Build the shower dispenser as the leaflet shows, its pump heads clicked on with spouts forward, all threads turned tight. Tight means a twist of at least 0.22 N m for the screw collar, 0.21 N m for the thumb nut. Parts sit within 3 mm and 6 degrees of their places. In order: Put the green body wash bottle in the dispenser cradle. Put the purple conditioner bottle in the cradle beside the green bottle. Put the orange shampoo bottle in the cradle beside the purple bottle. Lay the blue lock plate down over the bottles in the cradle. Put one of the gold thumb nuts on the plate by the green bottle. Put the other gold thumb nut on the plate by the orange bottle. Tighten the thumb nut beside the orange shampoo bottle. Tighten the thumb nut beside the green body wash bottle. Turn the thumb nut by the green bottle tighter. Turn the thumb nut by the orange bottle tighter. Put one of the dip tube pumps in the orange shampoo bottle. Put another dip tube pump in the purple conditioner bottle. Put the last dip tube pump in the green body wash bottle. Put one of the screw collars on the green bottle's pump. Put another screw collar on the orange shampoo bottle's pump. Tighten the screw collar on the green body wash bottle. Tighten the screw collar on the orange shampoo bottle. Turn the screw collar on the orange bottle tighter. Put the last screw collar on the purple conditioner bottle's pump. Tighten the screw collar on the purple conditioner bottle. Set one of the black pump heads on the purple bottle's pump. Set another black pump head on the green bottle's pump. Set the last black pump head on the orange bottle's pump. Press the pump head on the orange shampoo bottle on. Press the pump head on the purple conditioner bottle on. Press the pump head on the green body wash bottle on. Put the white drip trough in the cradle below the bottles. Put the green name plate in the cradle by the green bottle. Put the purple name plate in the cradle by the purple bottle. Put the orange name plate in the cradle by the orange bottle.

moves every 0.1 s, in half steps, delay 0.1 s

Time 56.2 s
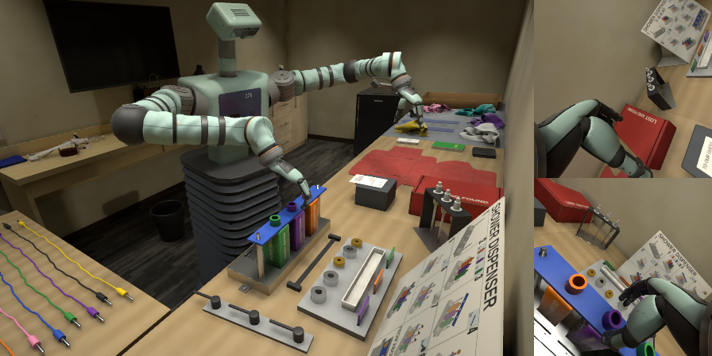C523 R512592429500600502582502442052t513508604i520572605m505573605e420537427 L611565499500600500443500582055t513508604i513417606m505463562e586531591

R565506455498494498500
R572522450498494498500e570524505
R568528451498496498500
R557536459498496498500
R545546467
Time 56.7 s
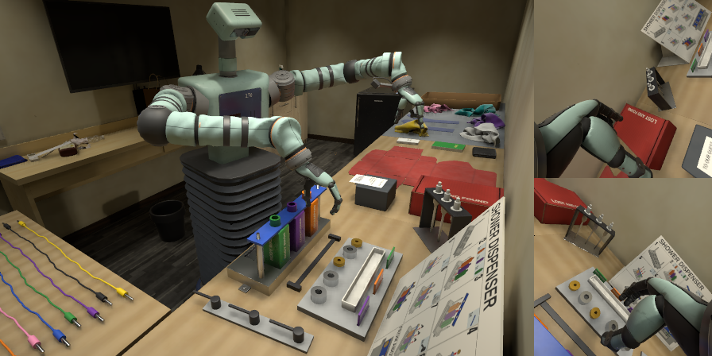C523 R531595416499600502584501446053t513507604i520572605m505572605e438542429 L612565499500600500443500582055t513508604i513417606m505463562e586531591

R532552478496498499500
R520554486
R509554492
R503552495
R500544498
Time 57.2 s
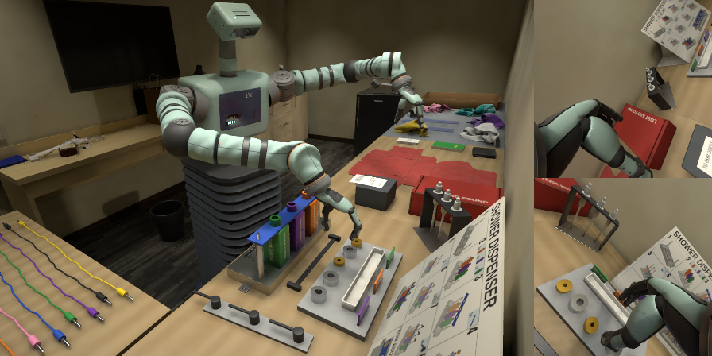C523 R538608411499600500585501448053t513507604i520572605m505572605e445550432 L612565499500600500443500582055t513508604i513417606m505463562e586531591

R496536503
R496520503
hold
hold
hold
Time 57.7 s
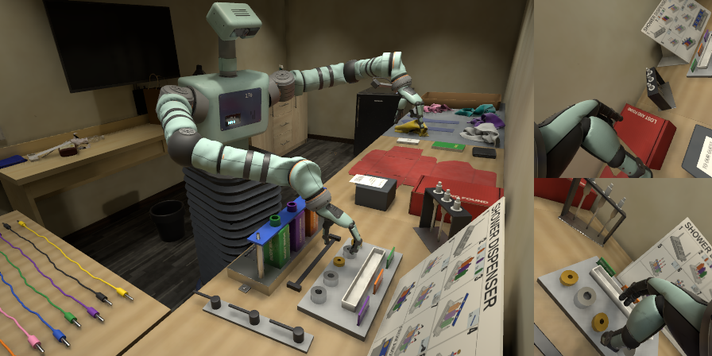C523 R538616411500600500585500448053t513507604i520572605m505572605e446554433 L611565499500600500443500582055t513508604i513417606m505463562e586531591

Li500496499m500500501
Lt500501500i502495499m499500510
Li504495499m499492528
Lt500502499i506496499m499468539
Lm501448532
hold
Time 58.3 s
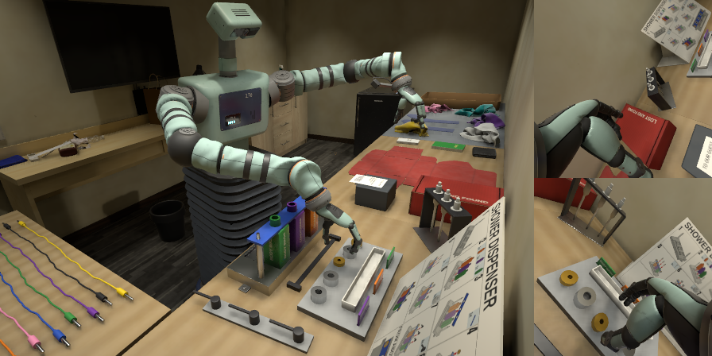C523 R538616411500600500585500448053t513507604i520572605m505572605e446554433 L611565499500600500443500582067t513509604i518412605m504447597e586531591

Lt500501500m501473503
hold
Lm500497499
hold
R498508500t500505500i500494500m500495500 Lt500490501i501506500m500505499
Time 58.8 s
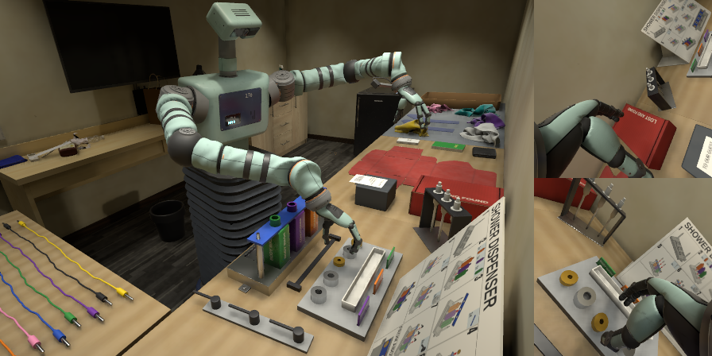C523 R538616411500600500585500448053t513507604i520572605m505572605e446554433 L611565499500600500443500582081t513511603i519412605m505411606e586531591

R498528502500498498500 Lt500488501i501511501m500511500
R496542503t500505500m500495500 Lt500488501i500512500m500512500
R496544501t500504500i500495500m500495500 Lt500495500i500510500m500512500
R498536500t500504500i500496500m500495500 Lt500495500i500504500m500505500
R496524501t500504500i500496500m500495500 Lt500495500i500503500m500505500
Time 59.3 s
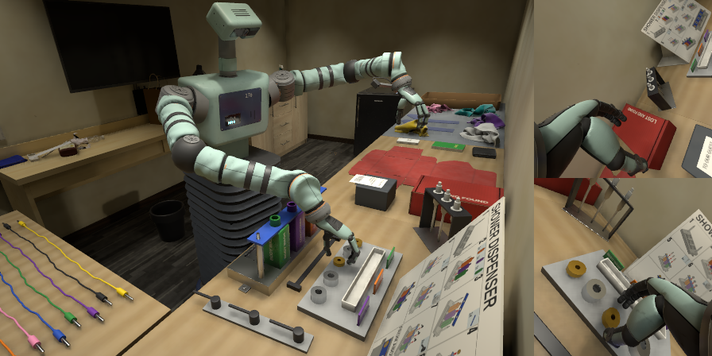C523 R538626411500600500586500448041t513512604i520565605m505566605e447559435 L611565499500600500443500582060t513498605i520426605m505425605e586531591

R496510503t500504500i500496500m500495500 Lt500494500i500502500m500502500
Rt500504500i500496500m500495500 Lt500498500i500501500
Rt500504500i500496500m500495500 L490502492t500495500i500503500m500503500
Rt500504500i500496500m500495500 L479510477500498500500t500501500i501500500m500501500
R498498500t500504500i500496500m500495500 L464520460500496500500t500501500i500499500
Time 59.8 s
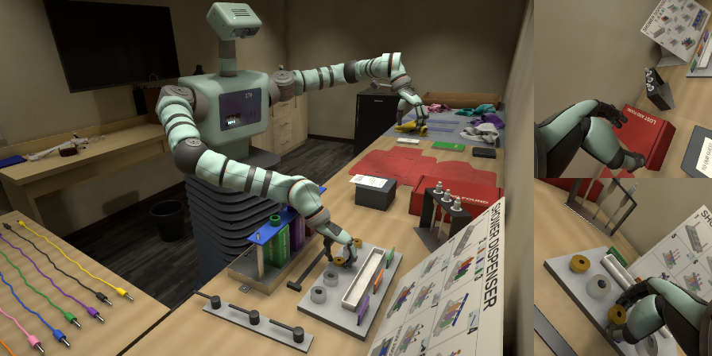C523 R538628411500600500586499448028t513518604i520559605m505558606e448562435 L610566497500600500443500582051t513492605i520429605m505428605e586531591

Rt500504500i500496500m500494499 L450528442i500499500
Rt500499500i500496500m500500499 L441536434500496500500
Rt500503499i500499500m500498499 L438538430500496500500
R496494501t501511498i500497499m500495498 L438538430500496498500
R496490503t501518495i499495498m500492497 L438538430500496498500
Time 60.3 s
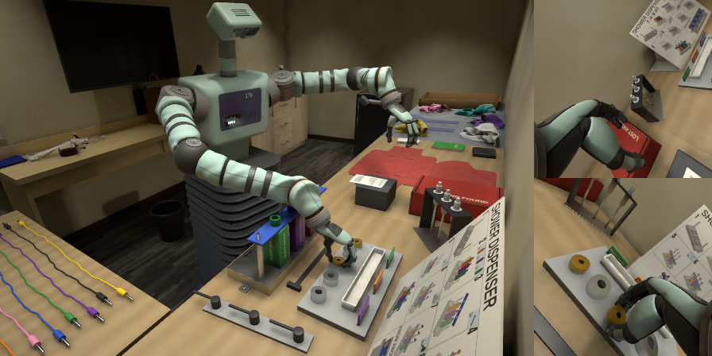C523 R538629411500600500586500448025t513519604i520556605m505556605e448562435 L596576480499600500440500580053t513493605i520428605m505428605e588536576

R498478502t501514497m500494498 L438536430500496500500
R498460502m499493498e500476492 L438536430500496500500
R496438501i499494499e493462487 L438538432498496500500
R492416500502498500500e487454484 L438538432498496500500
R482404499502490500500t501514496i499493498m500492497 L438538432498496498500
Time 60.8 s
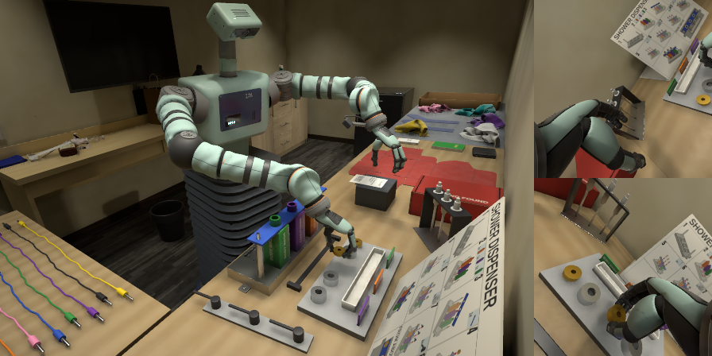C523 R538618411501600500586499448022t513521604i519556605m505555605e447556433 L580588461499600501436499577053t513493605i520428605m505428605e583543554

R469404496500482500500t501516496i499492498 L438538432500496498500
R453418490500476500500t501518495i499491498m500491497 L438538432500496500500
R443440488500468500500 L438538430498496500500
R439460487500464502500 L440538432498496498500
R437474487500464502500i499491497 L443540433498496498500
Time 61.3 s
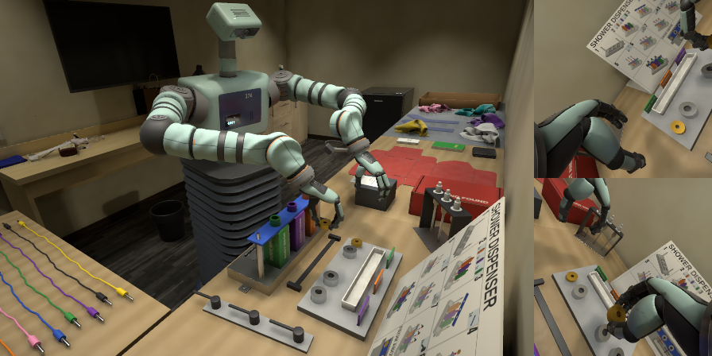C523 R527598408501600500595499468021t513521604i519556605m505554605e434545428 L563599441499600501433499574053t513493605i520428605m505428605e570550533

R437482487500464500500 L454544448498496500500
R437486487500464500500 L472550469
R439486487500464500500 L487550486
R439484487500464502500 L498544498
R439484487500464502500 L501530504
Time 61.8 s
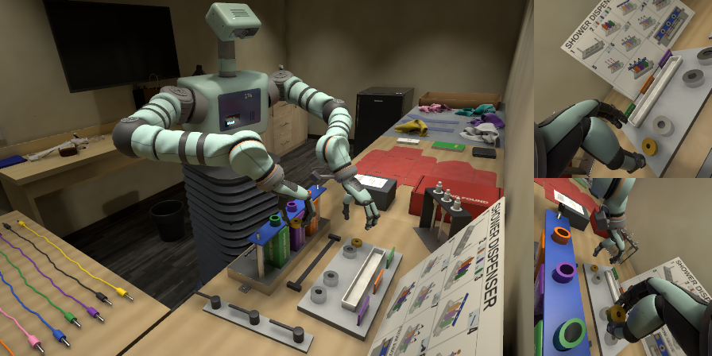C523 R509594404501600499600499502021t513521604i520556605m505554605e419545428 L554613430500600500432499573053t513493605i520428605m505428605e555557520

R437486487502464500500 L501512506
R437486487502464500500 Le495496497
R439486489500464500500
R447488490500470502500
R462492493500478502500 L501498504
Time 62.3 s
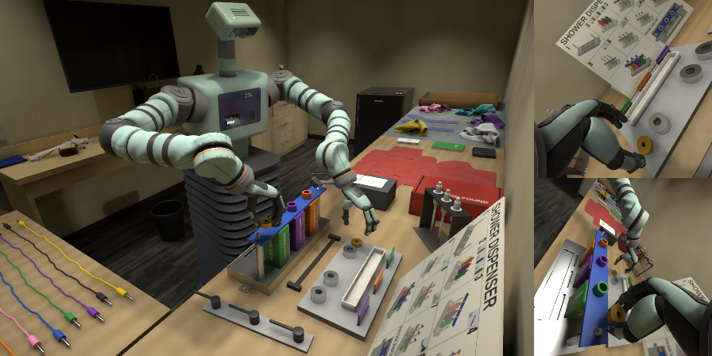C523 R493590400501600500594499535021t513521604i520556605m505554605e410545429 L554616430500600500432500573053t513493605i520428605m505428605e554559520

R479494498500486500500
R492496501t501512497i499494499m500494498
hold
R498496502
Ri500493498
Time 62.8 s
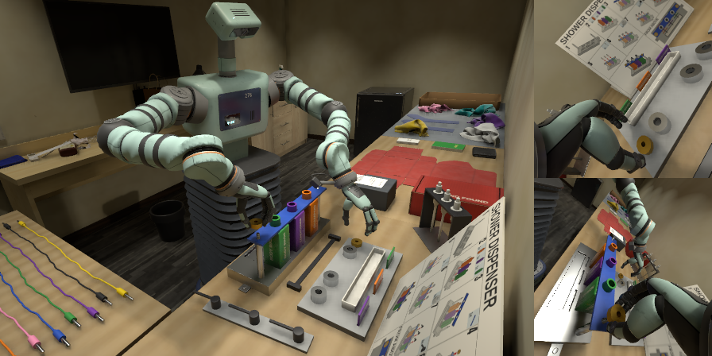C523 R489590399501600500590499543022t513521604i519556606m505555606e409545429 L554616430500600500432500573053t513493605i520428605m505428605e554559520

hold
hold
R503496506 L503496506
L503496507
hold
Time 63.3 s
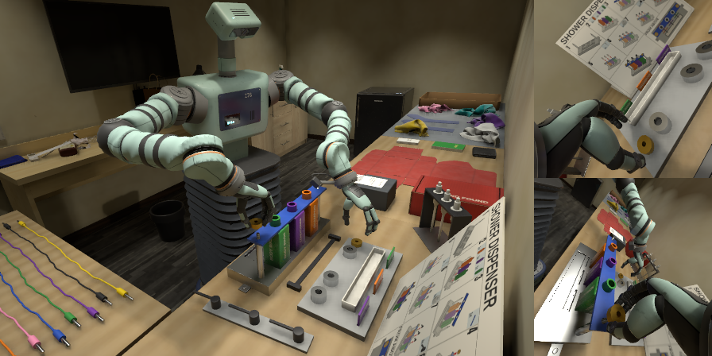C523 R489590399501600500591499543022t513521604i520556605m505554606e409545429 L554616430500600500432500573053t513493605i520428605m505428605e554559520

hold
L498518502t500499500i500501500m500501500
L496538503t500495500i500505500m500505500
L498544502500498498500
L498540502t500495500i500505500m500505500
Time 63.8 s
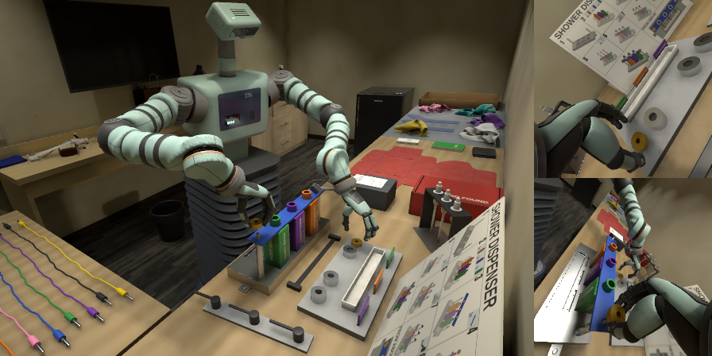C523 R489590399501600500591499542022t513521604i520556605m505554606e409545429 L554622430500600500432500573048t513491605i520431605m505431605e553561520

L499528504500500500500t500496500i500505500m500505500
L499516504t500496500i500505500m500505500
L499506504t500496500i500505500m500505500
Lt500496500i500505500m500505500
Lt499496500i500505500m500505500
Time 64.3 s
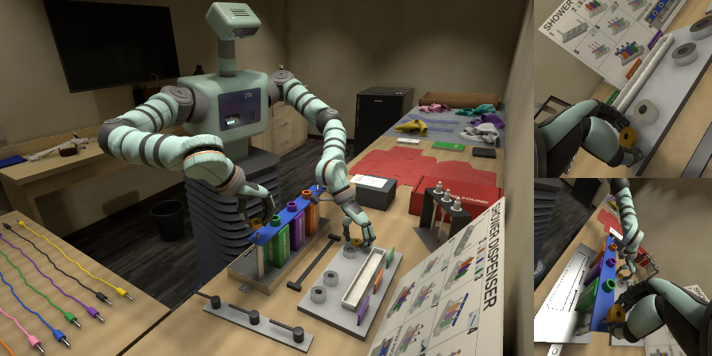C523 R489590399501600500591499543022t513521604i520556605m505554606e409545429 L554628430500600500431500573035t513485605i520438605m505438605e550565519

Lt499496500i500505500m500505500
Lt500495500i500506500m500505500
Lt500495500i500506500m500505500
Lt500499500i500506500m500503500
Lt501493499i499503499m500502499
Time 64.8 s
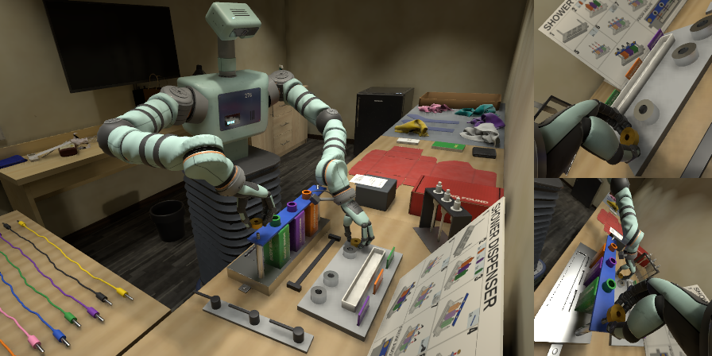C523 R489590399501600500591499542022t513521604i520556605m505554606e409545429 L554628430500600500431500573024t513481605i520445606m505444606e550565519

L501492504t501485496i499505498m500505498
L501484504t502478494i499508497m500507497
L499466504t502480494i499509497m500508497
L497448507t502480494i498511496m500510496
L487428519500504500500e535466512
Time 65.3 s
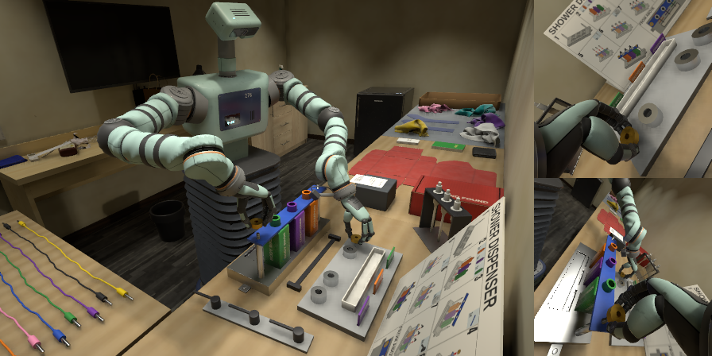C523 R489590399501600500591499543022t513521604i520556605m505554606e409545429 L554623430500600500431500573021t513479604i521445606m505445605e551564520

L476414535500508500500e549460521
L465414551500510500500e550462529
L457420561500512502500
L453422564502514502500
L453422564502514500500
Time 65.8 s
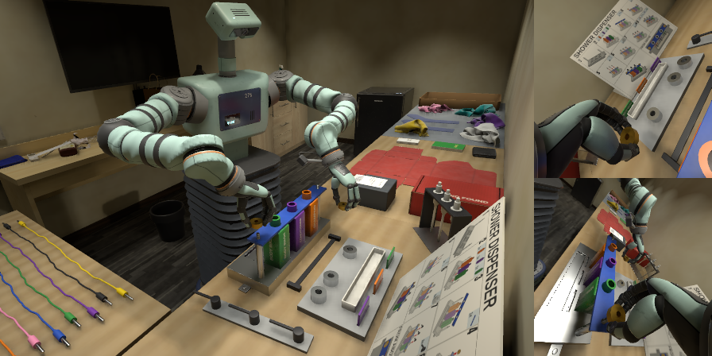C523 R489590399501600500591499542022t513521604i520556605m505554606e409545429 L544600443500600499439501579021t513479604i520445605m505446605e566552528

Ri498493498 L453424564502514500500
L453428564502514502500
L457446561502514502500
L463472552502512502500
L477504531
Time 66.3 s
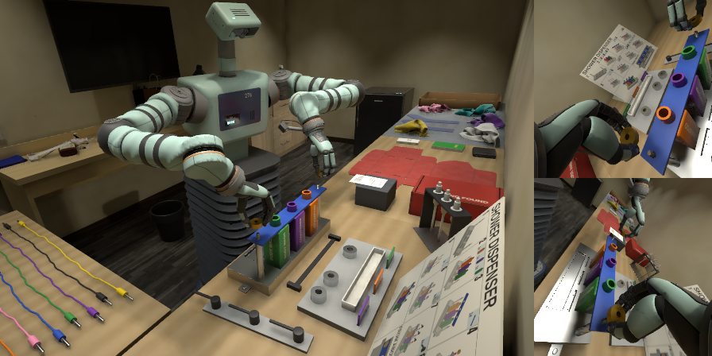C523 R489590399501600500591499543022t513521604i519556605m505554606e409545429 L532585459500600500450501586021t513479604i520445605m505446605e572543534

L492526512
L499520504
hold
L501498504
hold
L501498504
